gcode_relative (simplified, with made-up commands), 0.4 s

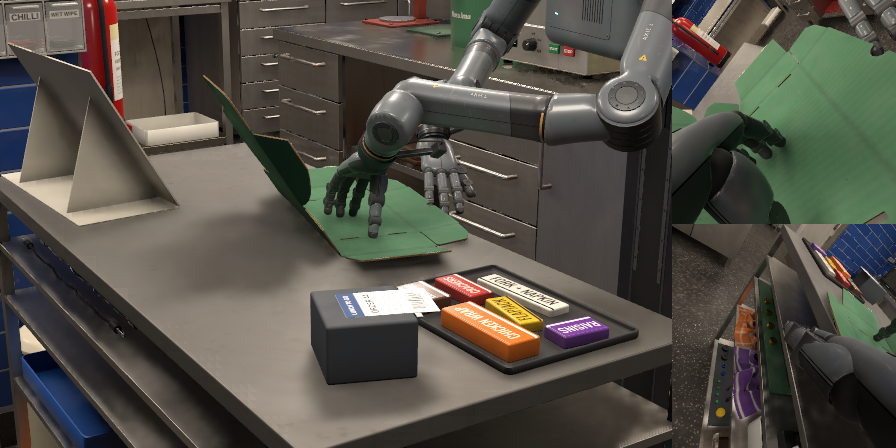R 334 -100 805, 3 6 -100, 28 96 7, 28, tips 58 103 74, 33 142 97, 6 153 102, -22 144 97. L 560 62 855, 16 -2 -99, -5 100 -3, 96, tips 16 14 121, 29 -108 122, 6 -108 124, -18 -107 121. Base. Camera 1137 1727 1404, -29 -91 -30, -95 31 -1

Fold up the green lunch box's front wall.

T1 G91 G1 X25.7 Y-6.4 Z40.3 A-0.2 B0.2 C5.4 S27.8
T2 G91 G1 X0.0 Y0.0 Z0.0 A0.0 B0.0 C0.0 S89.8
T2 M100 (thumb) 0.8 -2.4 1.3
T2 M100 (index) 0.0 1.3 0.9
T2 M100 (middle) 0.0 0.2 1.2
